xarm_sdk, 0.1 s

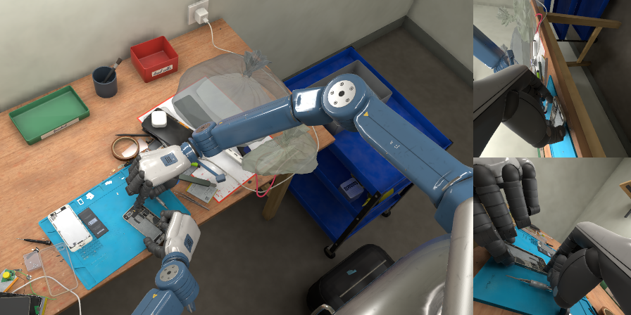R 748 130 20, 3 60 -80, 5 80 60, 0, tips 30 62 114, 25 67 176, 9 62 105, -15 57 94, -32 55 85. L 639 126 19, 73 19 -66, -26 96 -1, 39, tips 20 -24 176, 21 -105 178, 9 -62 94, -14 -59 85, -30 -58 76. Camera 178 408 1323, 35 -40 -85, -59 -79 13
right.set_servo_cartesian([748.5, 130.2, 20.2, 143.2, -0.4, 176.6])
right.set_gripper_position(0)
right.move_thumb(29.7, 62.4, 114.1)
right.move_index(24.6, 66.9, 176.4)
right.move_middle(8.5, 61.5, 105.3)
right.move_ring(-14.5, 56.8, 93.8)
right.move_little(-31.6, 55.2, 84.8)
left.set_servo_cartesian([638.5, 126.0, 19.0, -179.4, 48.6, -164.3])
left.set_gripper_position(241)
left.move_thumb(19.5, -24.0, 176.3)
left.move_index(20.9, -105.4, 178.0)
left.move_middle(8.7, -62.4, 94.0)
left.move_ring(-14.3, -58.7, 84.5)
left.move_little(-30.4, -57.7, 76.2)

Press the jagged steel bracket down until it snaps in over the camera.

right.set_servo_cartesian([748.1, 129.5, 21.7, 143.5, -0.5, 176.6])
right.move_thumb(29.7, 62.7, 114.1)
right.move_index(23.6, 68.9, 177.4)
right.move_middle(8.5, 61.5, 105.2)
right.move_ring(-14.6, 56.8, 93.7)
right.move_little(-31.6, 55.2, 84.7)
left.set_servo_cartesian([638.5, 126.4, 16.9, -179.6, 48.4, -164.4])
left.set_gripper_position(147)
left.move_thumb(21.4, -30.0, 175.8)
left.move_index(22.0, -99.2, 177.4)
left.move_middle(8.7, -62.4, 93.8)
left.move_ring(-14.7, -59.1, 84.4)
left.move_little(-29.7, -57.6, 75.9)
